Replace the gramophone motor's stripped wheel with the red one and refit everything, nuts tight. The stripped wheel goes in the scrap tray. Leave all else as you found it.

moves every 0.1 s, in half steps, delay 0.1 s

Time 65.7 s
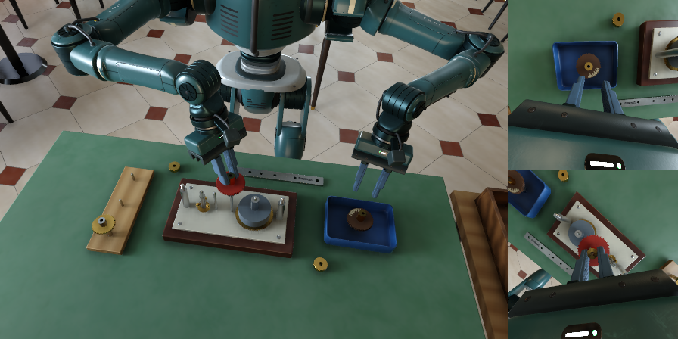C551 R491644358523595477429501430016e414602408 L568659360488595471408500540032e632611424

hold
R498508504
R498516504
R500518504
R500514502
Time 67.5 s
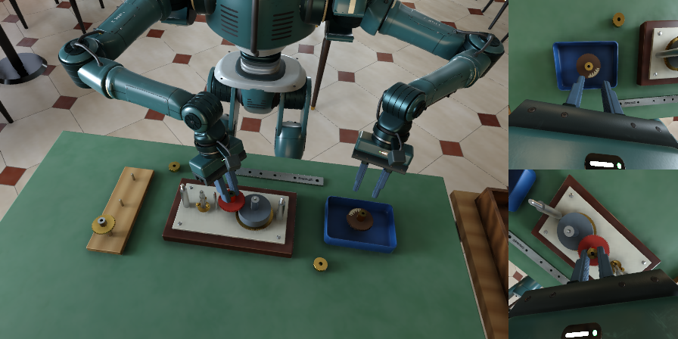C551 R491662359523595477429500430016e414611409 L568659360487595471408500540032e632611424

R500508500
hold
hold
R500502502500500500516
hold
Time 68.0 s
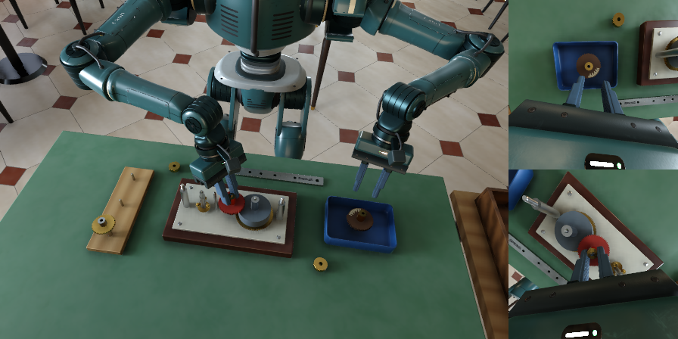C551 R491664358523595477429500430016e414612410 L568659360487595471408500540032e632610424

hold
hold
hold
hold
R500488500
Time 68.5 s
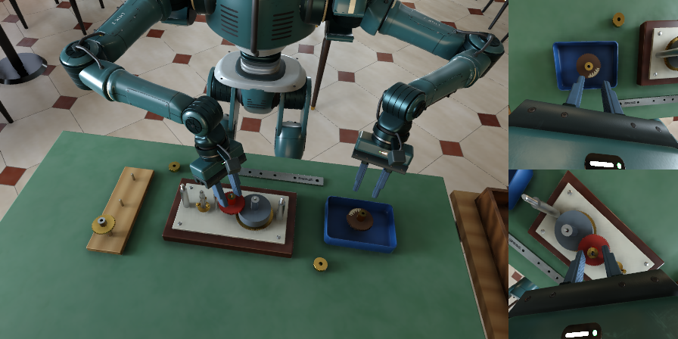C551 R491664359523595477429500430032e414612410 L568659360487595471408500540032e632611424

R500468500
R488446496500502500500
R466428491500506500500
R433438487500512500500
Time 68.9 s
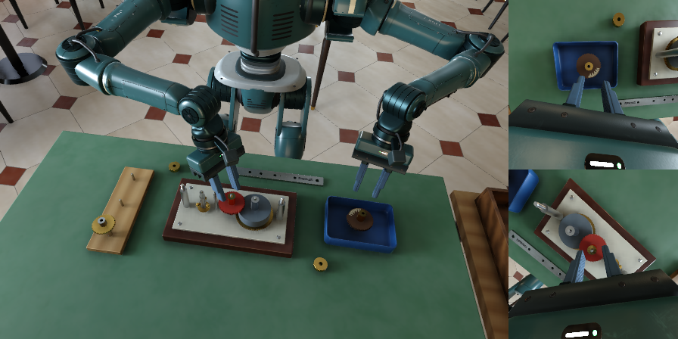C551 R489656358523595477428500430032e413609410 L568659360487595471408500540032e632611424

R401464480500518502500
R381490477502520502500
R373500475502520500500
R373502475500520500500
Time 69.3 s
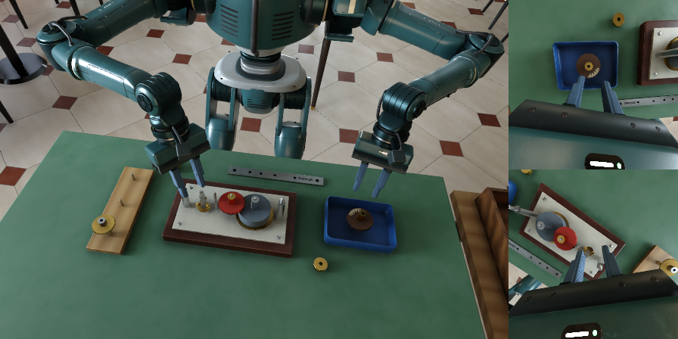C551 R468649354519595474420500440032e403605416 L568659360487595471408500540032e632611424

R375502475500522502500
R375500475500522502500
R377500475500522500500
R379508477500520500500
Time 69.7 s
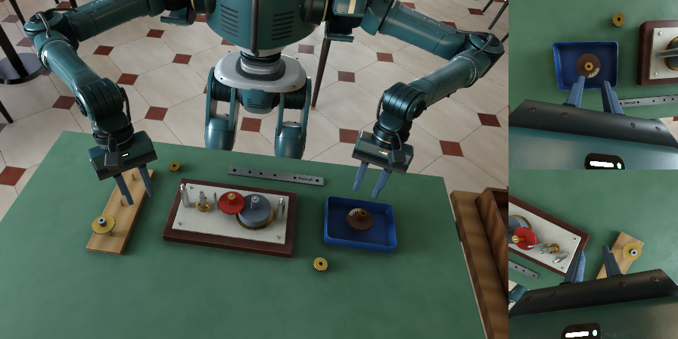C551 R441649349515595472412500453032e393605425 L568659360487595471408500540032e632610424

R389524480500518502500
R417536485500514502500e485502521
R456542492498508500500e492508510
R484532497
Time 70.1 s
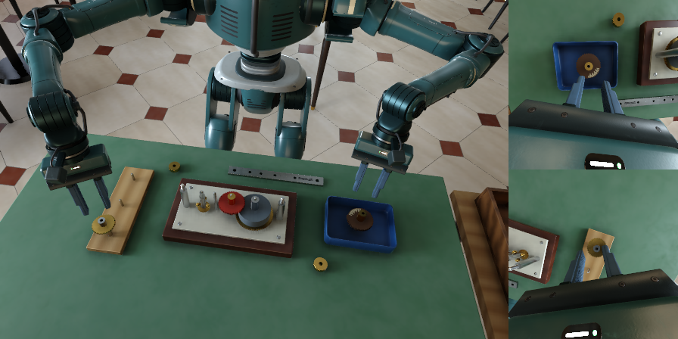C551 R421655345512595470407500464032e388606431 L568659360488595471408500540032e632611424

R496518500
hold
hold
R502500500
hold
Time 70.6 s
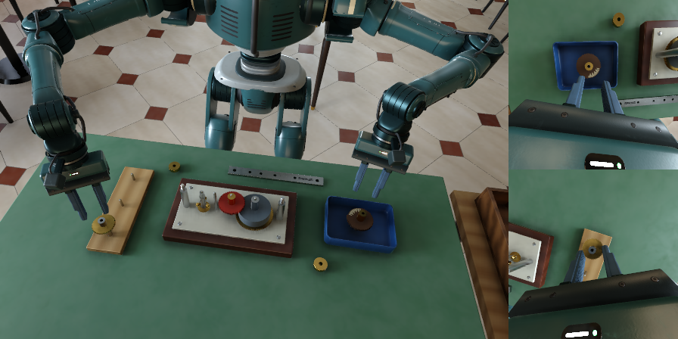C551 R420658345512595469407500464032e388608432 L568659360487595471408500540032e632611424

hold
R502500498
hold
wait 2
R502518502500502500500
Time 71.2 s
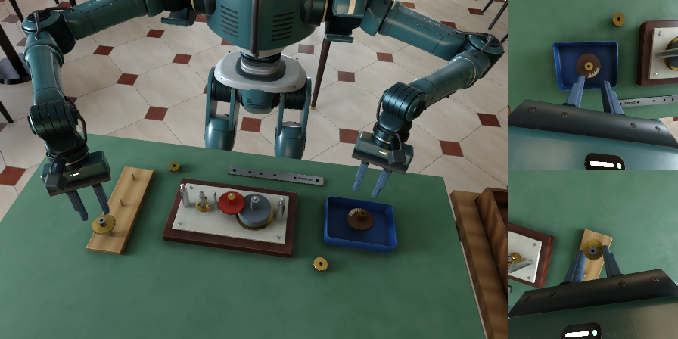C551 R420658345512595470407500464032e388608432 L568659360487595471408500540032e632611424

R504538504
R504544504
R502534500500500500500
R500520500
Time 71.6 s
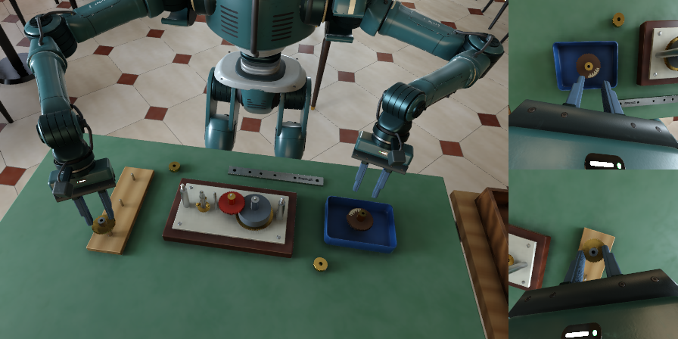C551 R421665345511595470406500465032e388610432 L568659360487595471408500540032e632611424

hold
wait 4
R498500500
hold
hold
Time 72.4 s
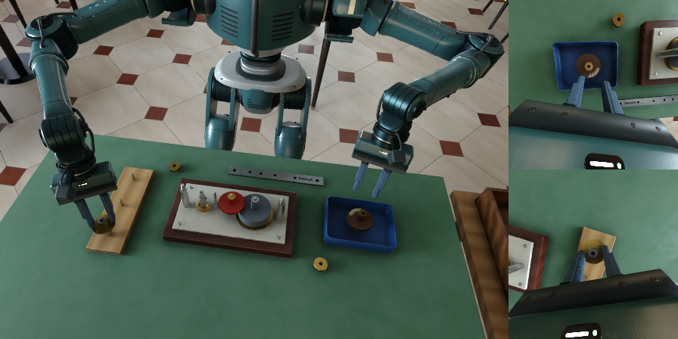C551 R421667345511595470406500465032e388611432 L568659360487595471408500540032e632611424

hold
R500500500500500500468 L500500500500500500512
hold
hold
hold
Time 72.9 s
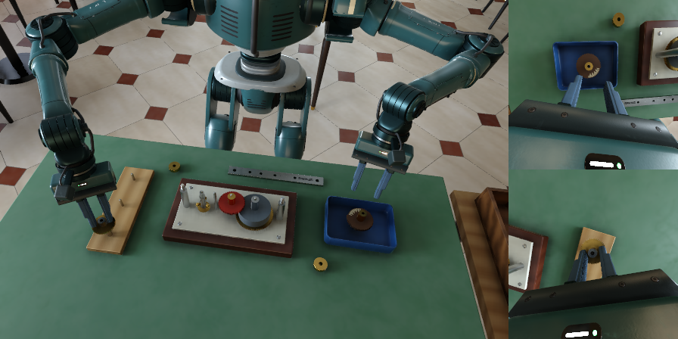C551 R421667345511595470406500465018e388611432 L568659360487595471408500540044e632611424

hold
hold
R500488500 L488500508502508498500
R500470500 L469500521504524496500
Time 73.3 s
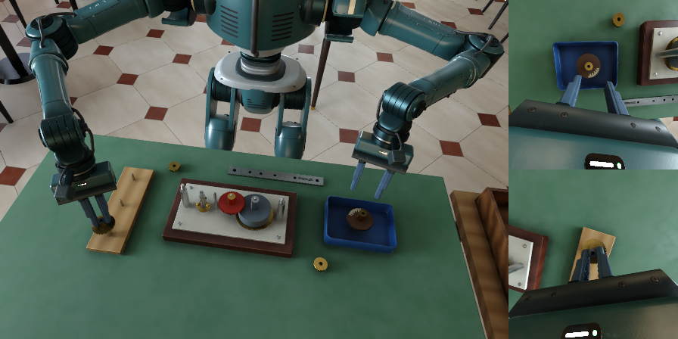C551 R421667345511595470406500465014e388611432 L568659360488595471409500541044e632611424

R500446500 L442500538504546496500
R502426500 L414500558506568496500
R516412501502496500500 L395500570506584496500
R538402506502488502500 L387500575504590498500e456518444
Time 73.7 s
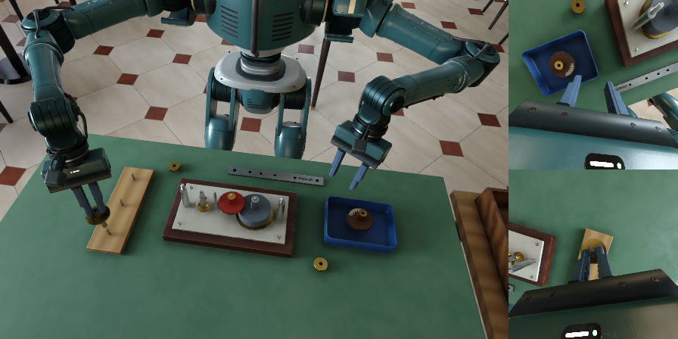C551 R421654345511595470406500465014e388607432 L553659369481596481431501572044e628613419

R571408515502478502500 L385506577502592504500e446518442
R599434524502470500500 L389514575500590508500
R619462527502464500500 L403538566500578510500
R625486529502462500500 L424568551498560508500
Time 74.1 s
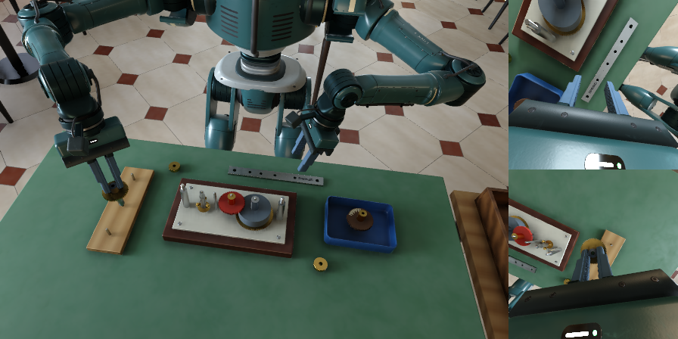C551 R438638349516595473414500449014e391601428 L529661385472596498490499599044e618617407

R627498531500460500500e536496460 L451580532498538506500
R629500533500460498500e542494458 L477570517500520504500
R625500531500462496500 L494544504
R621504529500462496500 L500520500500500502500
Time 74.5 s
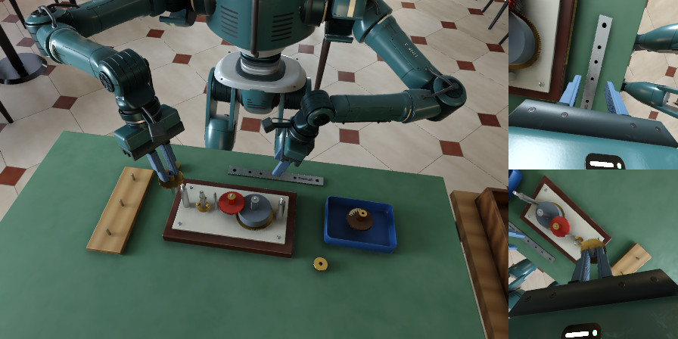C551 R464637356522595479432500427014e398600420 L520676391469595505514500599044e610626404

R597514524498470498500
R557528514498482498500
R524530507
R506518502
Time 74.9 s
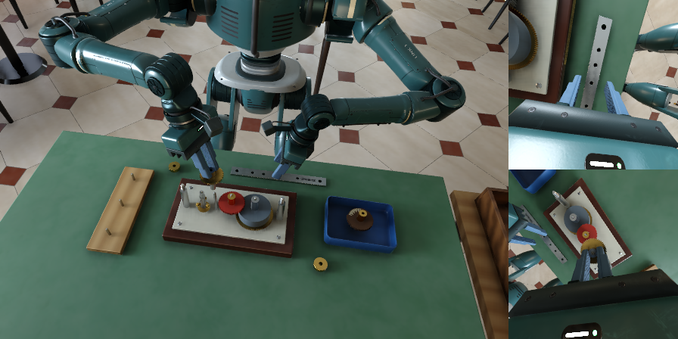C551 R481641360527595483447500415014e407601413 L520677391468595505514500599044e611627405

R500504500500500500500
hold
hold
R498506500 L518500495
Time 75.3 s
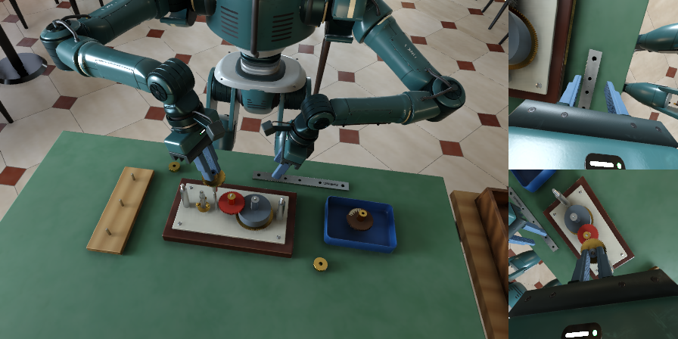C551 R482643360527595483447500415014e407603413 L520677391468595505514500599044e611627405

R498514498 L538500490
R498516500 L559500486
R500512500 L569502485
L557516486
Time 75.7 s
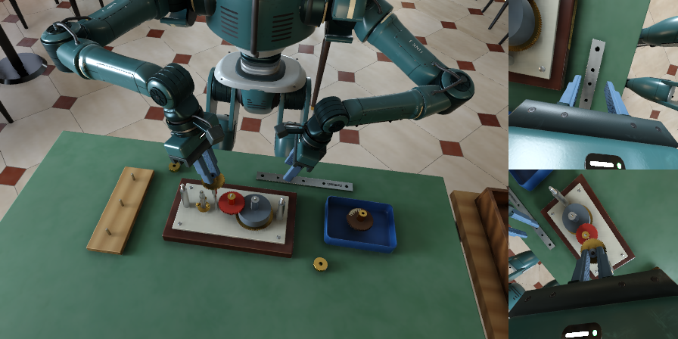C551 R481645360527595483447500415014e407604413 L530677388468595504514500599044e616625409

R500502500 L538532490
L518538495
L506530498
L500516500
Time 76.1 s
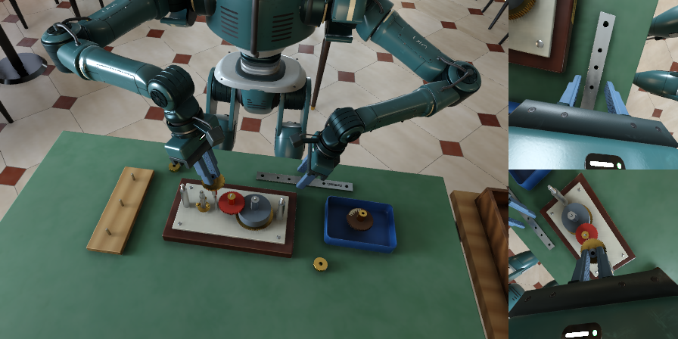C551 R481646360527595483447500415014e407604413 L537683387468595505514500599044e622624415

hold
hold
R500516500
R500534500
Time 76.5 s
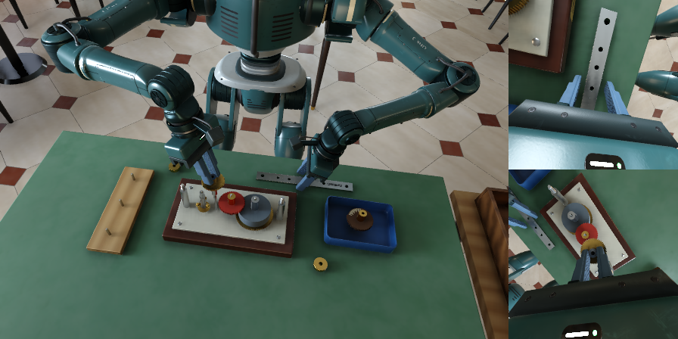C551 R481646360527595483447500415014e407604413 L537684387468595505514500599044e622625415

R500548500 L500500500
R500552502
R500548502
R500542502
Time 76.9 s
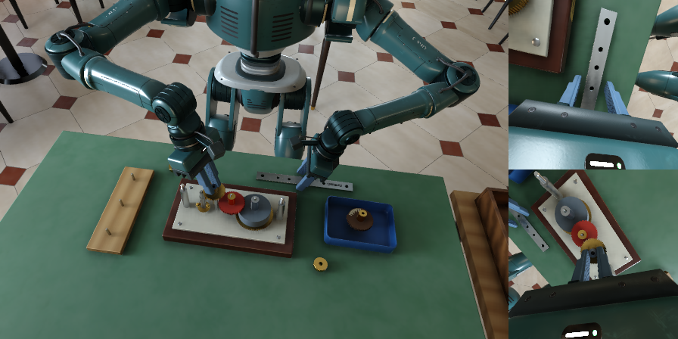C551 R481656360527595483447500415014e407609413 L537684387468595504514500599044e622625415

R500530500
R500520500
hold
hold
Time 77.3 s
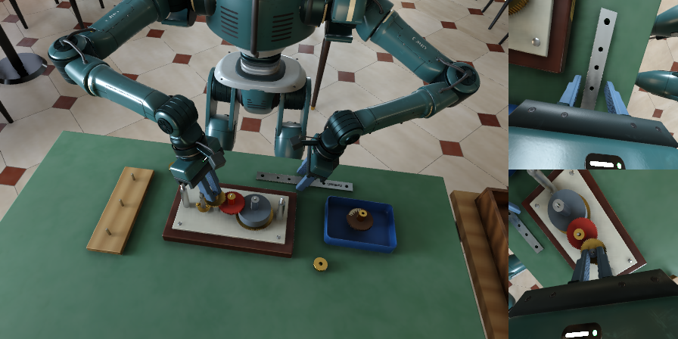C551 R481662360527595483447500415014e407612414 L537684387468595504514500599044e622625415

hold
R500500500500500500532
hold
hold
hold
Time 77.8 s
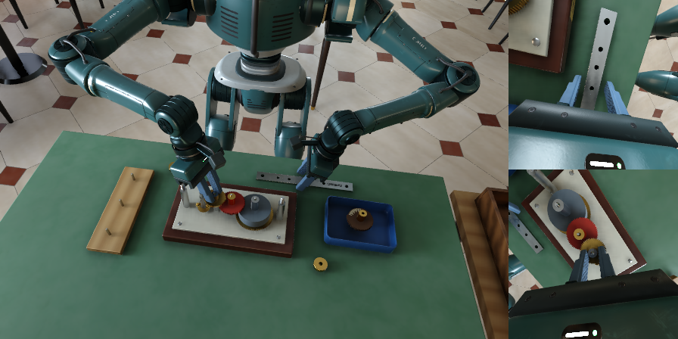C551 R481662360527595483447500415024e407612414 L537684387468595504514500599044e622625415

hold
hold
R500488500 L500490500
R500468500 L500470500
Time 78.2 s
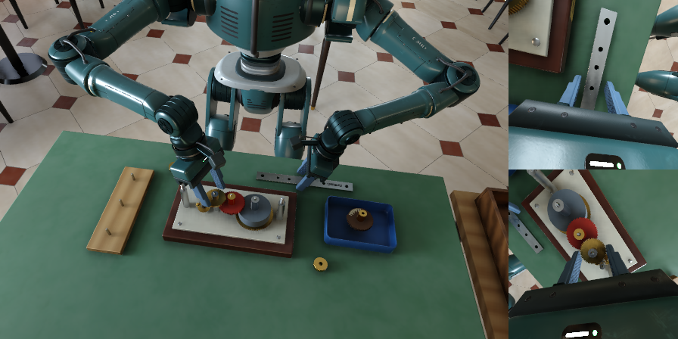C551 R481662360527595483447500415046e407612414 L537684387468595504514500599044e622625415

R494448508498488504500 L506462498
R483438521494466510500 L516468497
R469450537491440516500 L520480497
R458474550487422523500
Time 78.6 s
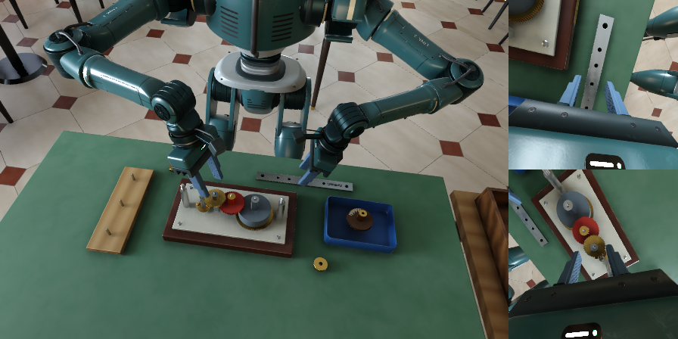C551 R480653362526595484456497410046e405607414 L538678387468595504514500599044e623622416

R452494556489412524500
R450502558491406524500
R452502558493404522500e467482529
R452502558495406520500 L500500500e500494498
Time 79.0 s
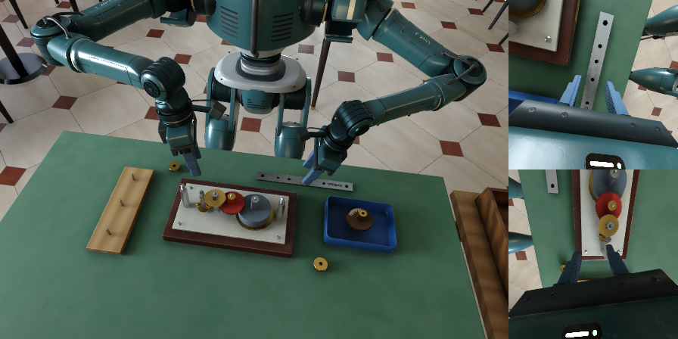C551 R470650373518598489518486403046e398604420 L540677386468595504514500599044e624621416

R450500558497406520500
R452502558499406518500
R452516558501404518500
R454538556503406516500
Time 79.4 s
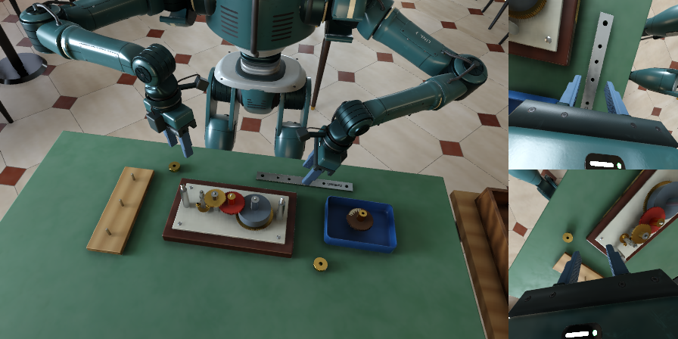C551 R460650385509599495577490437046e391601427 L540677386468595504514500599044e624620416

R460566550504420512500
R471592535504442508500
R485594521502466506500
R492574510500484504500
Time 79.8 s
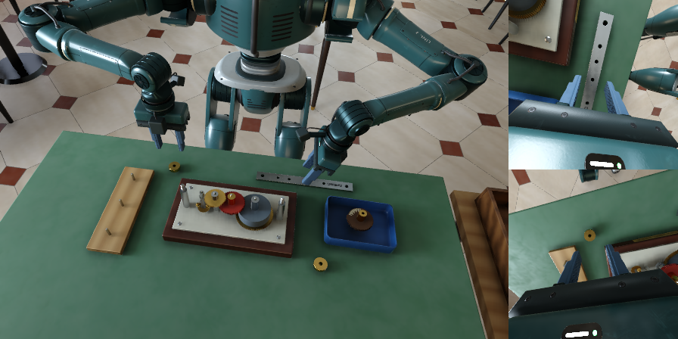C551 R452663395502600500599498489046e387606433 L540677386468595504514500599044e624620416

R498544504
R500518500
hold
hold
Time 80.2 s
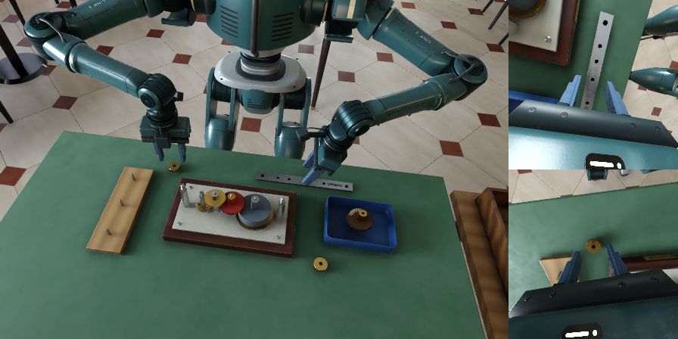C551 R451674397500600500600500496046e387611434 L540677386468595504514500599044e624620416

hold
R502520500 L500516500
R502540500502500498500 L500532500
R500546502 L500538500
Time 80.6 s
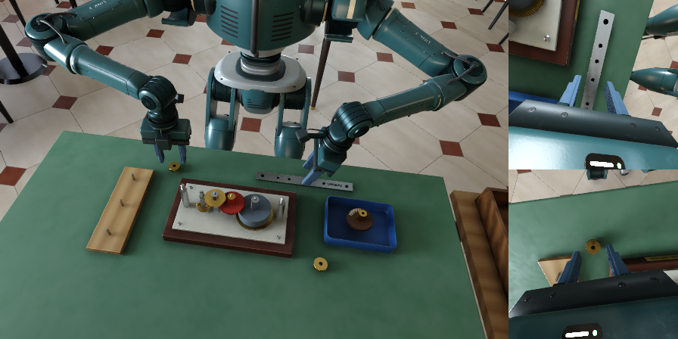C551 R451677397500600500600500496046e387611434 L540679386468595505514500599044e624621416

R500536502 L500528500
R500520500 L500516500
hold
R500500500
